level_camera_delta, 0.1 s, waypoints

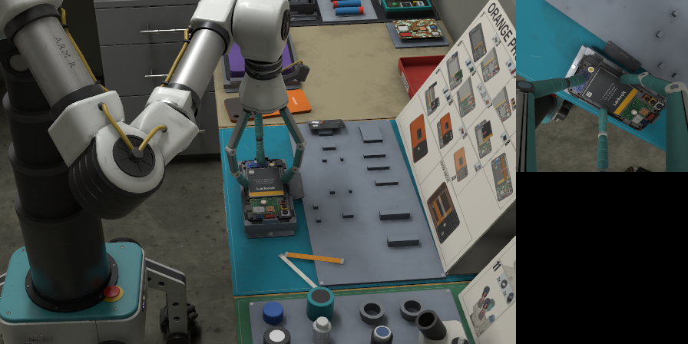R 6 924 1168, 0 100 0, 13 0 -99, 63, tips 0 -36 198, 33 20 200, -33 21 200. Base. Camera 958, 0 62 78, 100 0 0

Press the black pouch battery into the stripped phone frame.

R499498502500501501514t500488502i504503501m497503501 B500501500
